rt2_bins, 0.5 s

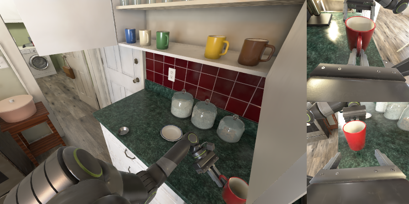R 493 -112 107, 16 88 -45, 98 -18 0, 101. L 515 37 84, -15 -88 -46, -98 18 -2, 10. Camera 121 60 678, 61 57 -55, 68 -73 0

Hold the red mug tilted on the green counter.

0 129 146 124 128 128 128 21 128 128 128 128 128 128 255
